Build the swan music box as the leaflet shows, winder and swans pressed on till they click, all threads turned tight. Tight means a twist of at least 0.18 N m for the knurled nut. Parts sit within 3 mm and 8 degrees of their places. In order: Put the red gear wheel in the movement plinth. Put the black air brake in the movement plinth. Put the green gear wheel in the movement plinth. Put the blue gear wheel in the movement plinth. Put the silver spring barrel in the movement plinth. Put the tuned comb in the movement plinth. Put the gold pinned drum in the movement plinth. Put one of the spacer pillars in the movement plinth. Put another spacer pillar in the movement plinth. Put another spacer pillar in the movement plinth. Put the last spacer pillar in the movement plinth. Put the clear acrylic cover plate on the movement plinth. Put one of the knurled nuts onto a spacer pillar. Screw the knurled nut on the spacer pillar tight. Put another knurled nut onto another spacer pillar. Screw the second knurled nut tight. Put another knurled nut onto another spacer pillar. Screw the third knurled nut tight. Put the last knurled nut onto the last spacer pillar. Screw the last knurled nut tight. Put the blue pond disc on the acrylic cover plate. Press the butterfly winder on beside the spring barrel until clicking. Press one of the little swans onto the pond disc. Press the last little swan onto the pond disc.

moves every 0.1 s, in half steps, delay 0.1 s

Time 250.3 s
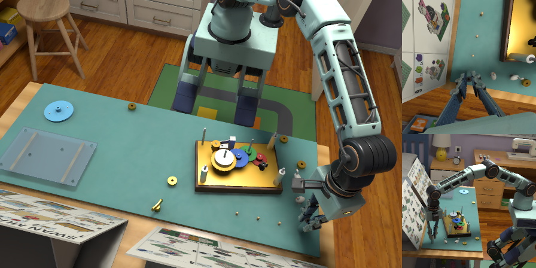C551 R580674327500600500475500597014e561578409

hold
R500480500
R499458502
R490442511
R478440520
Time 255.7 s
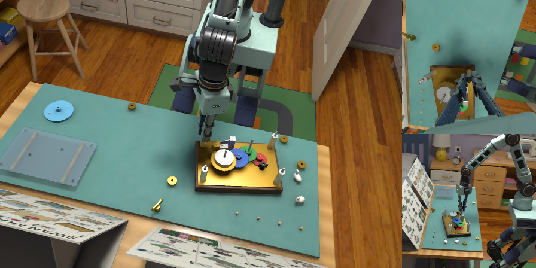C551 R517667385500600499475501597017e534537448

hold
R500496500
R500480500
R498458500
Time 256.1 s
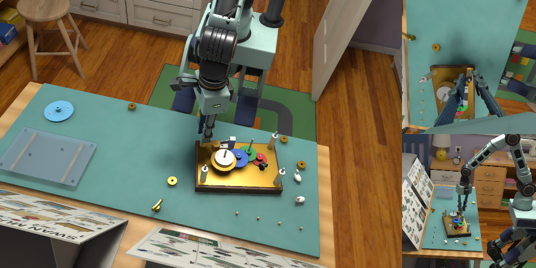C551 R517666385500600499475501597022e534537448

R492438500498504499503
R481434496493508496503
R451468491479522491503
R422512484466536488500
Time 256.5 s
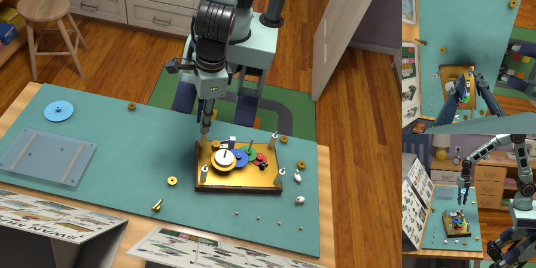C551 R514654384502600493480507598025e534533456

R415532471460546489500
R422534457460550495500
R431534453463554501500
R434534454466556506500
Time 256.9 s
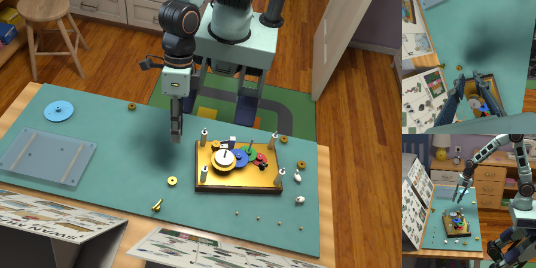C551 R497660377500594465515535593025e528533458

R432532463472560511500
R432526473477560514500
R437520478477556518500
R437518478476556522500
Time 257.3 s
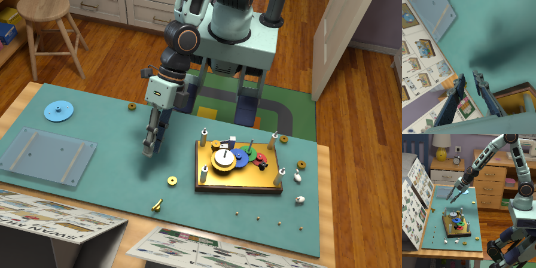C551 R482666370474584452547554570025e523536452

R441516477477552526500
R445516476480550529500
R448516480483550533500
R449514485486550536500
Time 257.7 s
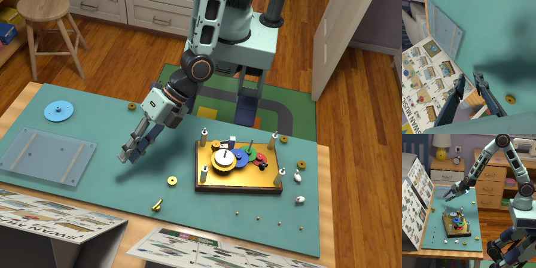C551 R469670365441568457556573539025e522543439

R455512492490550537500
R456512498495552538500
R459510502496554536500
R464506503495554530500
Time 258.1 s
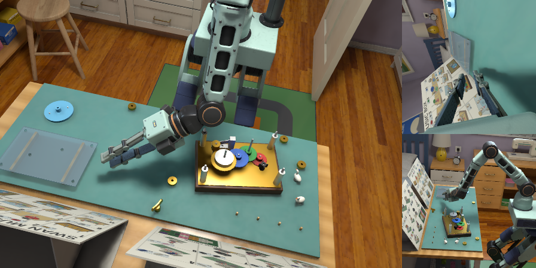C551 R458672364413546483544588515025e527559419

R469506501493550522500
R473508500492546518500
R482506502495532512500
R490504502497518505500
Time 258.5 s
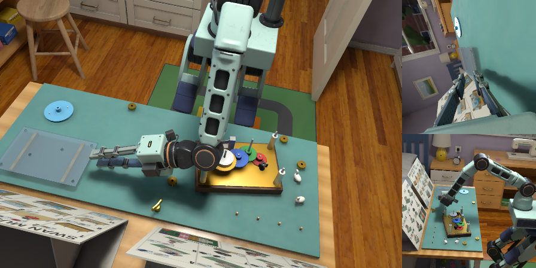C551 R452673364406533512533594498025e528578406

R494500501497508503500
R498502500498504500500
hold
hold
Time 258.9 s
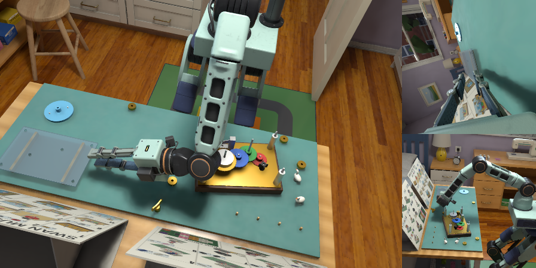C551 R451674365407531520530595493025e527583404

hold
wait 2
R492512500
R486522501500500502500
R482528502
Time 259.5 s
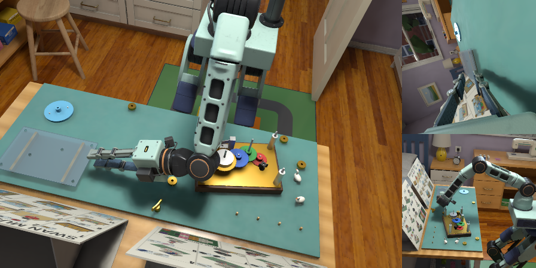C551 R450675365407531520530595493025e526584404

R484526502
R482524504
R483524506
R483518508
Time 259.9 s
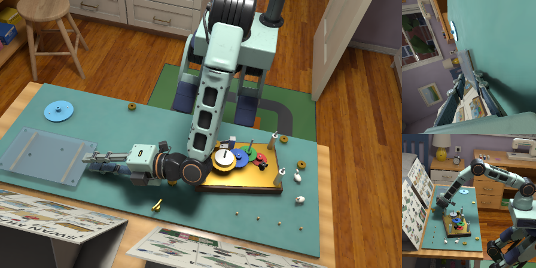C551 R446679365407530520529595493025e525588403

R485508506502498500500
R482500502
R484500502
R488500501
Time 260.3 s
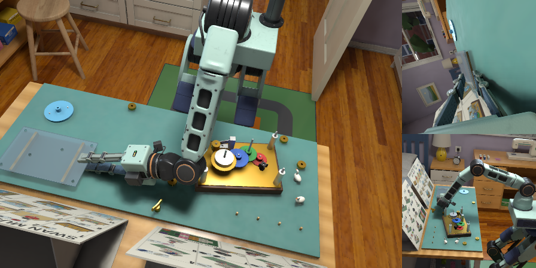C551 R442681366407530520530595494025e523590403

R494500501
hold
R500500500500500500475
hold
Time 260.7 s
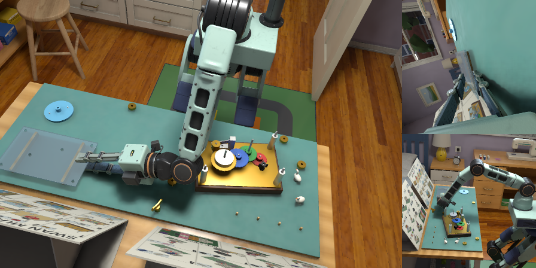C551 R441681366407530520530595494025e522590403

hold
hold
hold
hold
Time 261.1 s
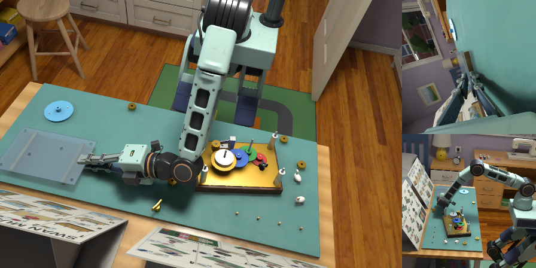C551 R441681366407530520529595494008e522590403

hold
hold
hold
R500496500500500502500
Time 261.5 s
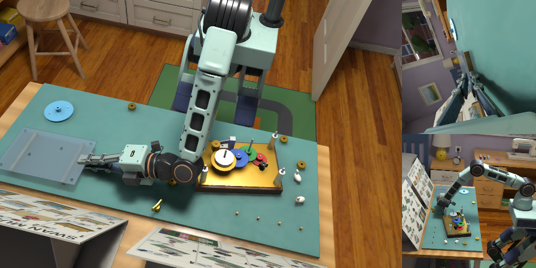C551 R441681366406529520528596494007e522590402

R500492500501500506500
R502490500502500508500
R502490500502500510500
R504490499502500510500
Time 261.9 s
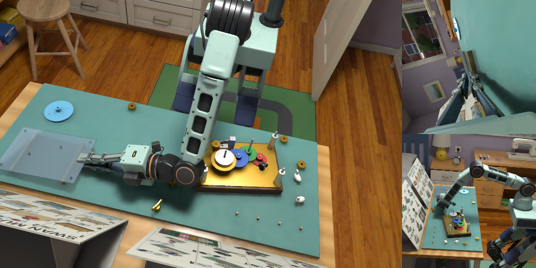C551 R441679366405523520522597496006e524592402

R504488499502500510500
R506490499502500510500
R508490498503500512500
R509490496504500516500
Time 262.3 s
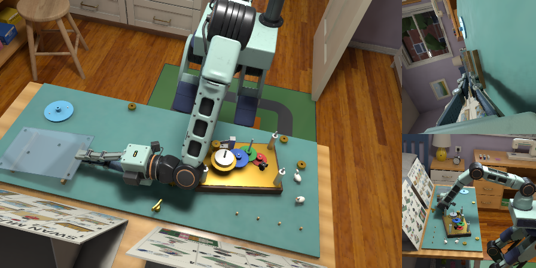C551 R440676367403515521514599497005e525594401

R513490493504498516500
R515488492504498518500
R510484498504498518500
R511482495505498513500
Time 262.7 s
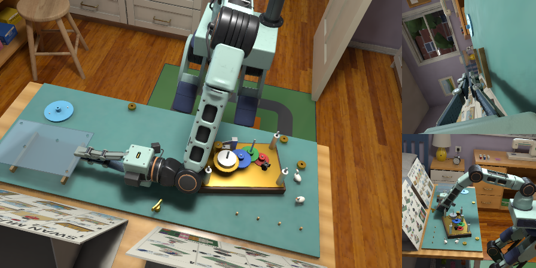C551 R440673367402505522505600498005e528598399

R514470497505498511500
R513444495504498509500
R509416496
R508406500
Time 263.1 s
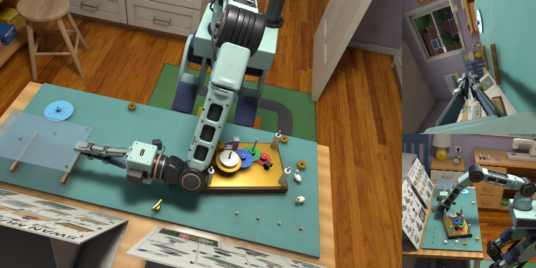C551 R442663366402497520497600501005e530597399

R516414500500500502500
R545424498500498502500
R571436497499494502500
R590460497499494502500
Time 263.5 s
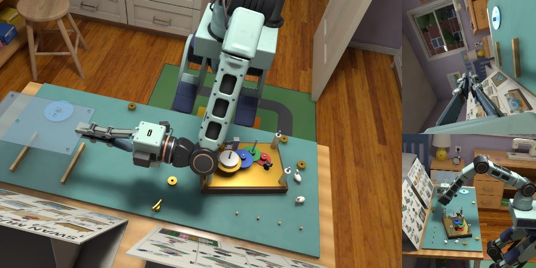C551 R449646366402498518498600501005e534581405

R598478495501494504500
R601490494501494504500
R598496495500492502500
R573500497
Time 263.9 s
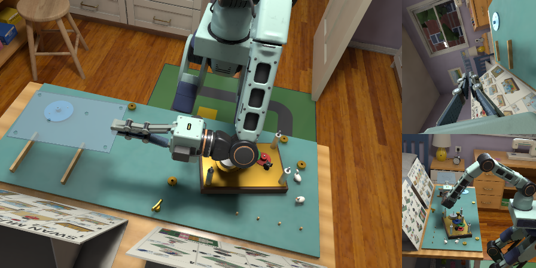C551 R470641364401497513497600501005e544574408

R549500499500498502500
R524502498500498502500
hold
hold
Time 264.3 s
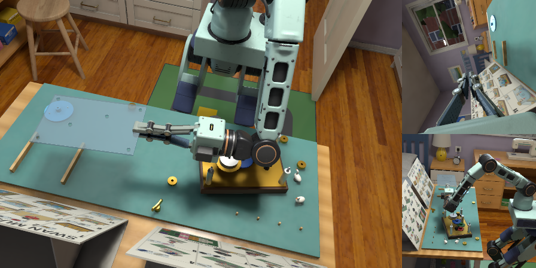C551 R479641364401497510497600501005e550573409

hold
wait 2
B498503500
B494510500
B489518500
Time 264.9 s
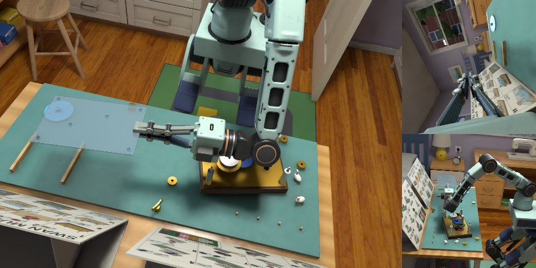C551 R480642364401497510497600501005e550573409

B485524500
B483528500
B481531500
B481532499
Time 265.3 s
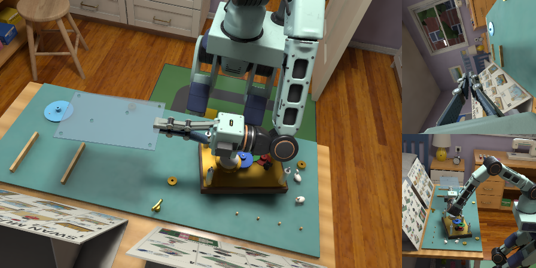C551 R490641368401497510497600501005e561573413

R500498500 B481532499
B481531500
B483528500
B486523500
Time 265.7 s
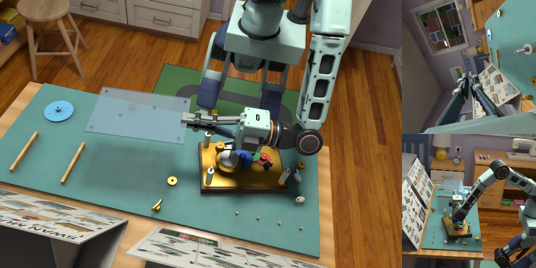C551 R508641374401497510497600501005e577573418

B490517500
B494510500
B498504500
B500506500
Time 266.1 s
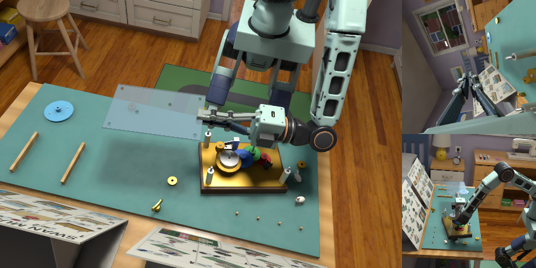C551 R515641376401497510497600501005e585573421

B500514500
B500522500
B500527500
B500528500
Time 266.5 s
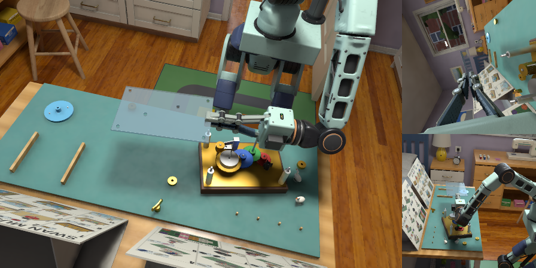C551 R520641375401497510497600501005e591573420

B499526500
B499520500
B500512500
hold
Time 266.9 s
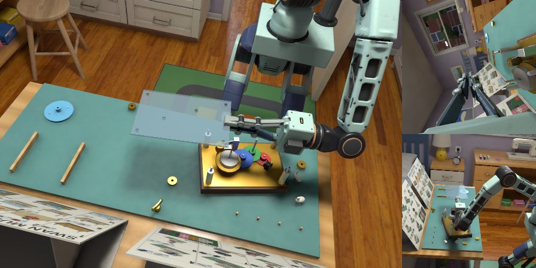C551 R532641372401497510497600501005e602573418

hold
hold
hold
hold
R521500501500498502500
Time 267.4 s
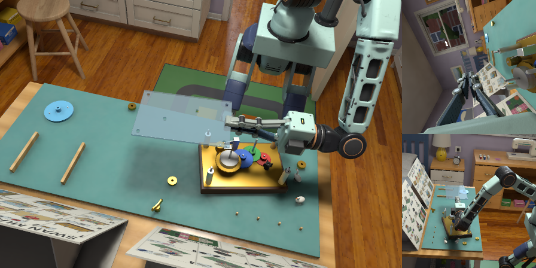C551 R531641372401497510497600501005e602573417

R545500499
R574498499500494500500
R588500499500492500500
R601510500499492502500
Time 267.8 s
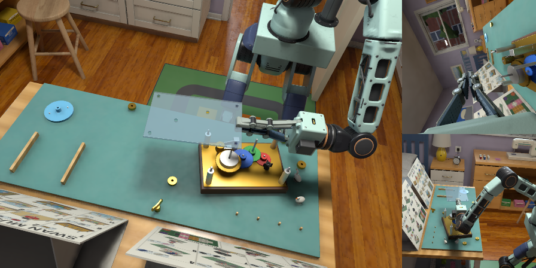C551 R538641372400497509497600501005e606573418

R596522497499494502500
R589540495500494502500
R577548496500494502500
R559550498500494502500
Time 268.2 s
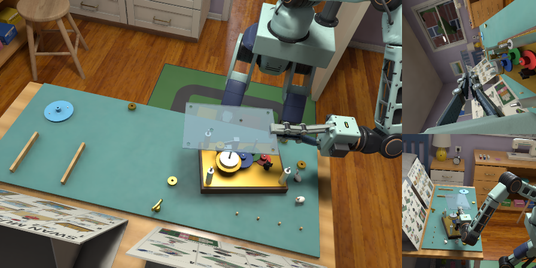C551 R562646371400497502497600500005e617577419

R539546499
R516536500
R508528500
R502516500
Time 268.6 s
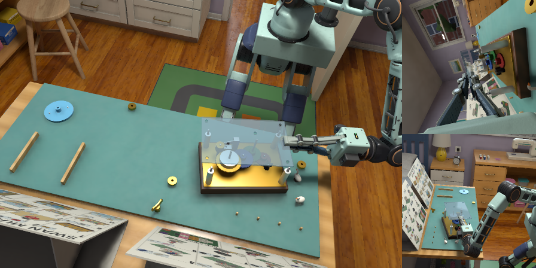C551 R571656371400497500497600500005e622586416

R500506500
hold
hold
R500500500
hold
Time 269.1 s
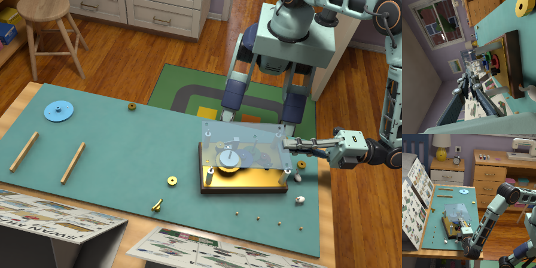C551 R571659371400497500497600500005e623588416

hold
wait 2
R505498503500496502500
R509500504500494502500
R511500503498494500500
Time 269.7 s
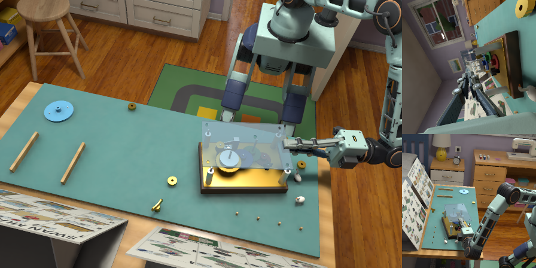C551 R572659371400497498497600500005e623587416

R507500504498496500500
R505500503500498502500
hold
hold
